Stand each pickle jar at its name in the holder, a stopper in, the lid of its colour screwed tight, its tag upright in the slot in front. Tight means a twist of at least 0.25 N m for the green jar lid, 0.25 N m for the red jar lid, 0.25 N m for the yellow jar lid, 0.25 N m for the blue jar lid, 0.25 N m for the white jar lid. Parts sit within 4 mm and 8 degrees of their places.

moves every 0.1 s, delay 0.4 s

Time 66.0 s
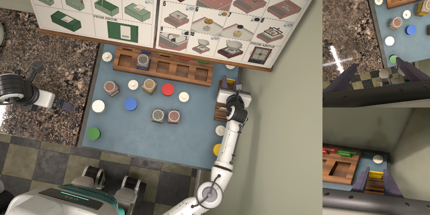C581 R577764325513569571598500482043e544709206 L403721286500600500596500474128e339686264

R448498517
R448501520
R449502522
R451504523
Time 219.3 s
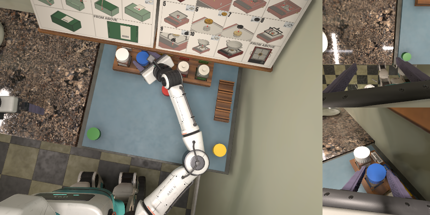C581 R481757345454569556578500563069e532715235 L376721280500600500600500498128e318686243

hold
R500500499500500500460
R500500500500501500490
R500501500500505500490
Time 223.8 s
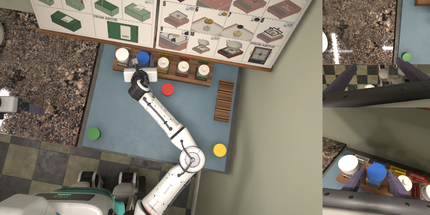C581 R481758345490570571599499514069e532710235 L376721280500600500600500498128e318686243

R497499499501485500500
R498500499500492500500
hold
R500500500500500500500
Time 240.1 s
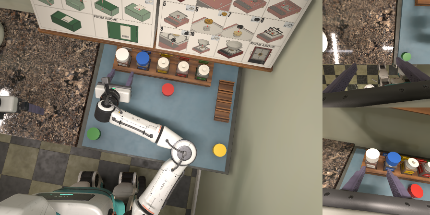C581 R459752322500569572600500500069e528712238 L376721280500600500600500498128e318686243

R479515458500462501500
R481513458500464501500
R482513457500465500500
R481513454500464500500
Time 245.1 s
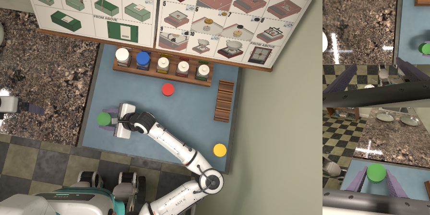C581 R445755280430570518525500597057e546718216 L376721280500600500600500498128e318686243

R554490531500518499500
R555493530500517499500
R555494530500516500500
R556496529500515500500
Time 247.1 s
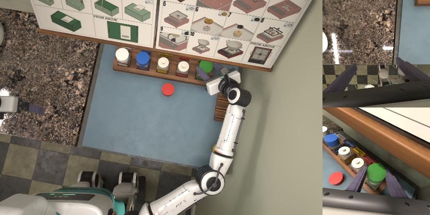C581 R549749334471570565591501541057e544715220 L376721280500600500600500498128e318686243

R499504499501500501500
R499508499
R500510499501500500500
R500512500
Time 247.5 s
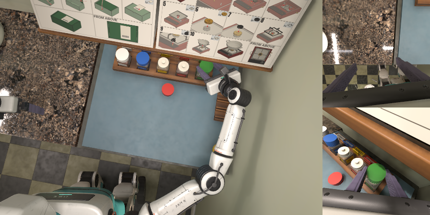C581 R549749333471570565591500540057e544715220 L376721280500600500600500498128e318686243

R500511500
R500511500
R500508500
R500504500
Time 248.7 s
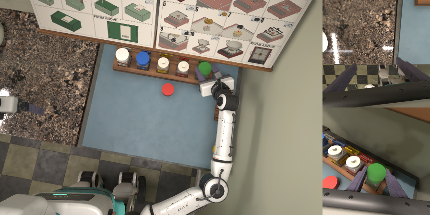C581 R550757333490569572599500513057e548716211 L375721280500600500600500498128e318686243

R502503500499534501500
R502503499500535501500
R502503499500534501500e476493537
R502503499500532501500
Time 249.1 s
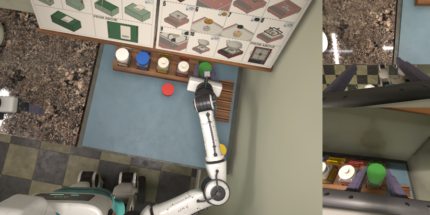C581 R551757333524569568594500466057e547714213 L375721280500600500600500498128e319686243

R501503499500525501500
R501503499500517501500
R500503500500509501500
R500502500
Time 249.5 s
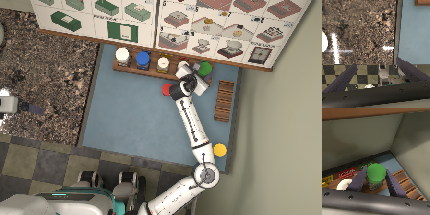C581 R552757332554569547565500424057e537712229 L375721280500600500600500498128e319686243

hold
hold
R500503500500500500514
R500503500500500501512
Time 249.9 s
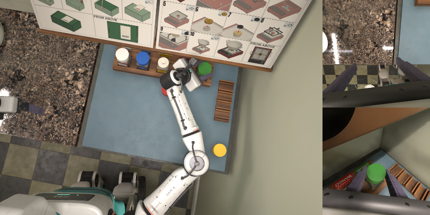C581 R552757332561569538552500415057e532712235 L376721280500600500600500498128e319686243

R500503500500500501500
hold
hold
hold
R500499500
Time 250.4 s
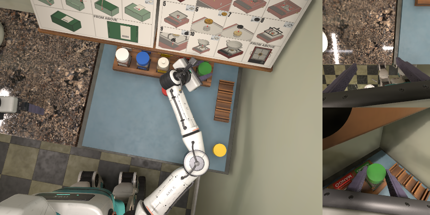C581 R552757332561569538552500415057e532712235 L375721280500600500600500498128e319686243

hold
hold
R500499500500495500500
R499499501500489500500
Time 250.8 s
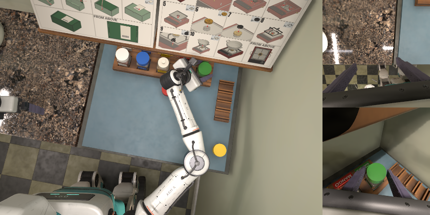C581 R552757332561569538552501415069e532712235 L376721280500600500600500498128e319686243

R500499501500479500500
R499500502500470500500
R498500502500465500500
R497501501500463500500e523502461
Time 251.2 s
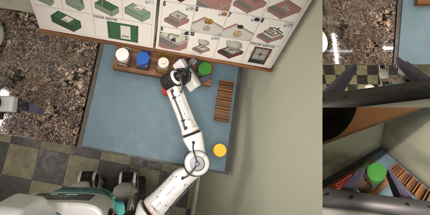C581 R552757332559569541557500418069e535712232 L375721280500600500600500498128e319686243

R497501501500464500500
R497500501500466501500
R498500501500468501500
R499499500500469500500
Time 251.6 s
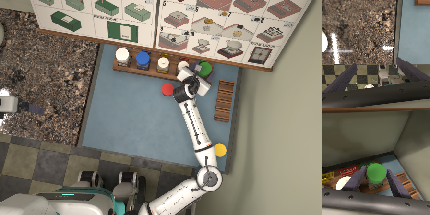C581 R551757333530569565591500458069e546714216 L376721280500600500600500498128e319686243

R498500499500470499500
R497500500500470499500
R497500500501470500500
R496500500501476500500
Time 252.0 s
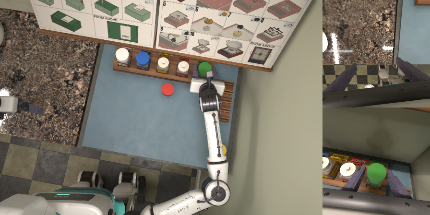C581 R550757333499570572600501500069e549715210 L376721280500600500600500498128e318686243

R497500500500484500500
R499499500500492499500
hold
hold
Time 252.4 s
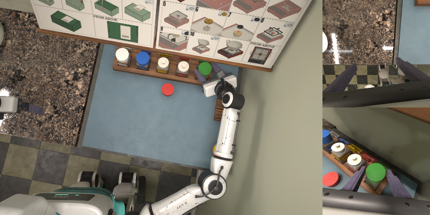C581 R549757333466569564589501546069e543718220 L376721280500600500600500498128e318686243

R501500500500500500500
hold
R500500500500500500460
R500500500500500500460
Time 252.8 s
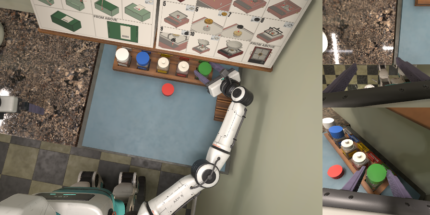C581 R548757333462569561585500552069e541717224 L376721280500600500600500498128e318686243

R500500500500500500460
R500500500500500500460
R500500500500500500490
R500500500500500500490
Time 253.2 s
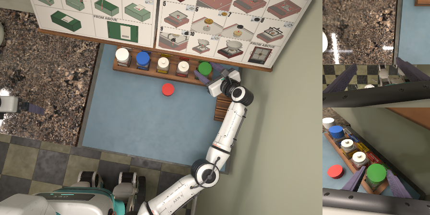C581 R548757333462569561585500553069e540717225 L376721280500600500600500498128e318686243

R500501500500503500490
R501501500500508500500
R502502500499515500500
R502502500499523500500e517495470 Le500500500
R503502500499529500500
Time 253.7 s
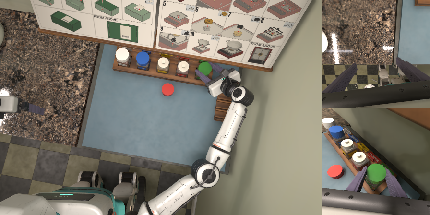C581 R549757333462569562585500552057e541717224 L376721280500600500600500498128e319686243

R503503500499530500500
R502503500499529500500
R502503499499529500500
R502503499499531501500
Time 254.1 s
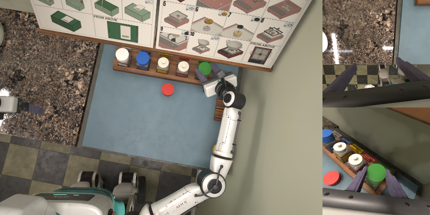C581 R549757333486569571598500520057e548716212 L375721280500600500600500498128e318686243

R502503499499533501500
R502503499499535501500
R502503498499536501500
R502503498499536501500
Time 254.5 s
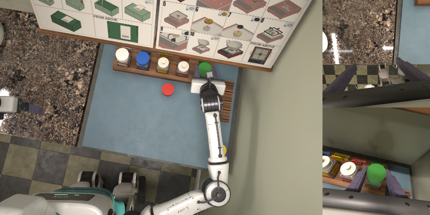C581 R550757333519569570597500474057e548714212 L376721280500600500600500498128e319686243

R502502498499531501500
R500502498500522501500
R500502498500513501500
hold
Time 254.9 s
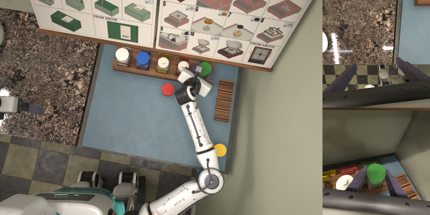C581 R551757333548569554575500433057e539712227 L376721280500600500600500498128e319686243

hold
R499502500499500501515
R499502500499500501512
hold
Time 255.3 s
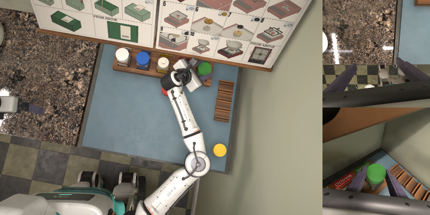C581 R552757332562569538553500415057e532712234 L376721280500600500600500498128e319686243

hold
hold
R500499500500496500500
R499499500500490500500
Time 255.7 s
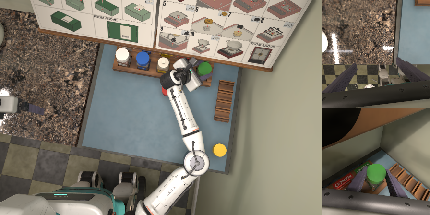C581 R552758332561569538553500415071e532712235 L376721280500600500600500498128e318686243

R500499501500480500500
R499500502500470500500
R498500501500465501500
R497500501500463501500
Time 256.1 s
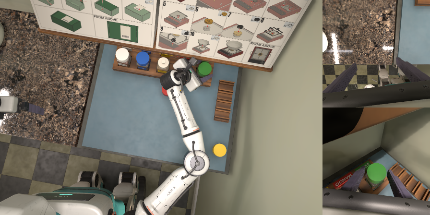C581 R552757332559569541556500417070e534713232 L375721280500600500600500498128e318686243

R497501501500464500500
R498501501500465500500
R498500501500467500500
R498499501500468500500
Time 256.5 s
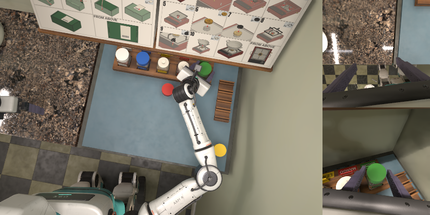C581 R551757333535570562587500451069e546715216 L376721280500600500600500498128e318686243

R498499500500469500500
R497500500500469500500
R496500500500471500500
R496500500501477500500
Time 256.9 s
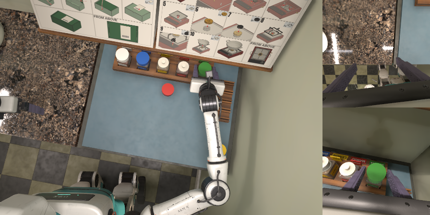C581 R550758333500570572600500500069e549717210 L376721280500600500600500498128e318686243

R498500499501484500500
R500500499500492499500
hold
hold
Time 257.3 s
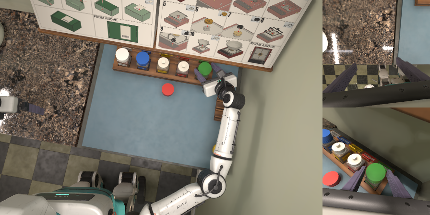C581 R549757333468570565590501543069e543718221 L376721280500600500600500498128e318686243

hold
hold
R500500500500500500460
R500500500500500500460
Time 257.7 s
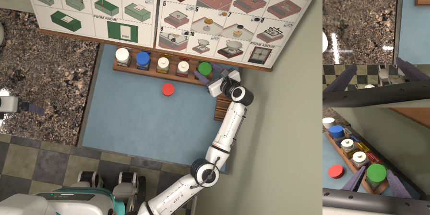C581 R548757333462569561585500553069e540718225 L376721280500600500600500498128e318686243

R500500500500500500460
hold
R500500500500500500460
R500500500500500500490
R500501500500501500490
R501501501500506500490e509498487
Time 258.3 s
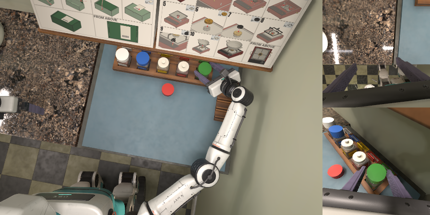C581 R549757333462569561585500552057e540718225 L376721280500600500600500498128e319686243

R501502501500512500500
R502502501500521499500
R503503501500527499500
R503503500500529500500
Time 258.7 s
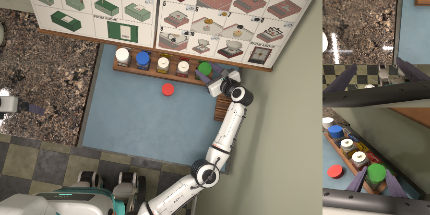C581 R549757333465570562587500549057e542717223 L376721280500600500600500498128e319686243

R503503500500529500500
R502503500499530501500
R503503500499531501500
R503503499499532501500
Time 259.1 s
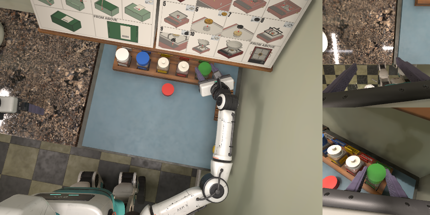C581 R549757333491569571599500513057e548716211 L375721280500600500600500498128e318686243

R503503499500534501500
R503503499500536500500
R502503498499536500500
R502503498500534501500
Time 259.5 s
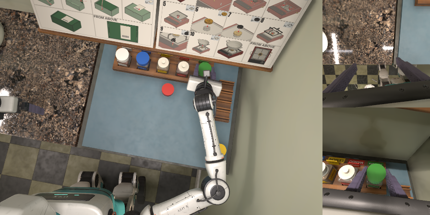C581 R551757333524569568594500467057e547714213 L376721280500600500600500498128e319686243

R502502498500526501500
R501502499500516500500
R500502499500508500500
hold
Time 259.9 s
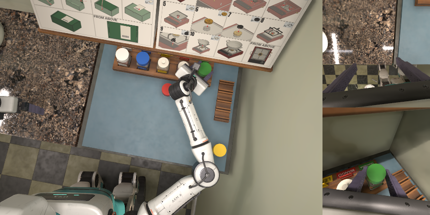C581 R552757333555569547564500423057e537713229 L375721280500600500600500498128e319686243

hold
R500502500500500500514
R500502500499500500512
hold
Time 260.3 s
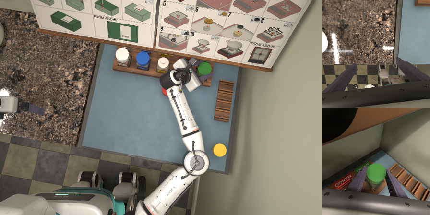C581 R552757332562569538552500415057e532713235 L376721280500600500600500498128e319686243

hold
hold
hold
hold
R500499500500496500500
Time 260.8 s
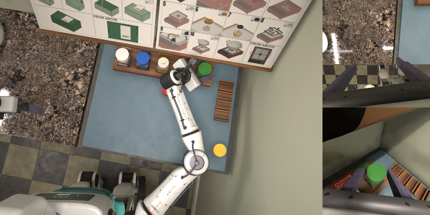C581 R552758332562569537552500415069e532714235 L376721280500600500600500498128e318686243

R499499501500490500500
R500499501500481500500
R499500502500473501500
R499501501500469501500
R498500501500469500500
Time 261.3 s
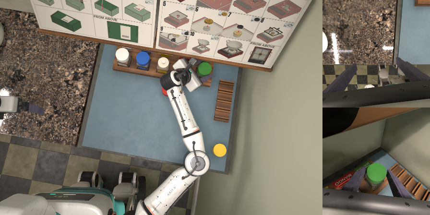C581 R552758332559569542558500419069e534714232 L375721280500600500600500498128e318686243

R498500501500476500500
R499500501501485500500
R500500501500493500500
R500500500
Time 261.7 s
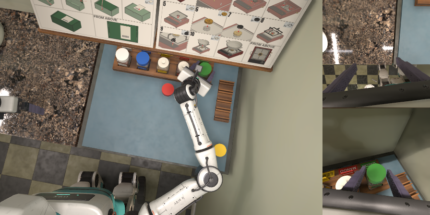C581 R551758333536569563587500451069e545715218 L376721280500600500600500498128e318686243

hold
hold
R500500500500500500460
R500500500500500500460
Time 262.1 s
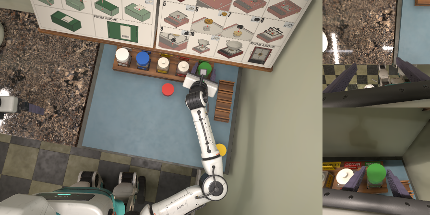C581 R551757333526569567593500464069e547716214 L376721280500600500600500498128e318686243

R500500500500500500460
R500500500500500500460
R500500500500500500490
R500500500500500500490
R500501500500503500490
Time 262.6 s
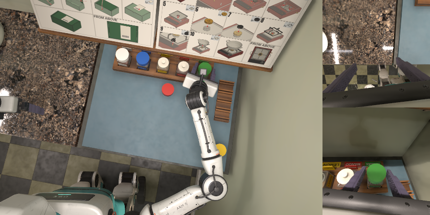C581 R551757333526569567593500464057e547716214 L376721280500600500600500498128e318686243

R500501499500507501500
R501502499500515501500e493496512
R501502499500524500500
R501502498500530501500
R501502498500531501500
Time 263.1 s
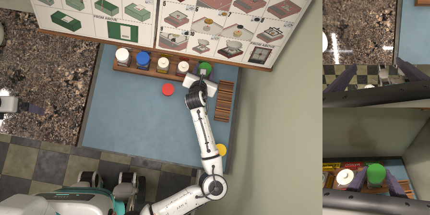C581 R551757333531569565590500456057e546716215 L376721280500600500600500498128e318686243

R501502498500527501500
R500502498500519501500
R500502499500510501500
R499502499500504501500
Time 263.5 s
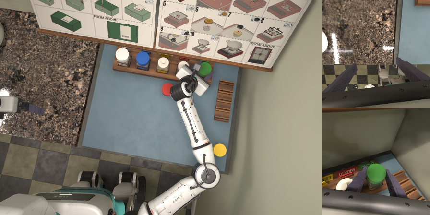C581 R552757333556569546563500422057e538714228 L376721280500600500600500498128e319686243

hold
hold
R499502500500500501514
R499502500500500501512
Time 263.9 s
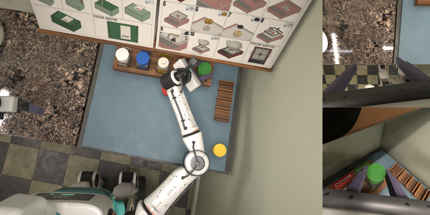C581 R552758332561569538552500415057e532714235 L376721280500600500600500498128e319686243

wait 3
R500500500500500500500
R500499500500497500500
R500499500500493500500
R500499501500485500500e517497481
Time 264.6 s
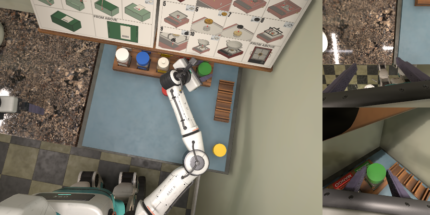C581 R552758332561570538552501415069e532715235 L376721280500600500600500498128e319686243

R499500502500474500500
R499500501500467501500
R498501501500463501500
R497500502500463500500
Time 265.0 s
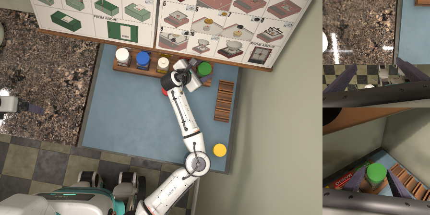C581 R551758333556569545562500422069e536714231 L376721280500600500600500498128e319686243

R497500501500464500500
R497500501500466500500
R498500500500468500500
R498500500500469500500
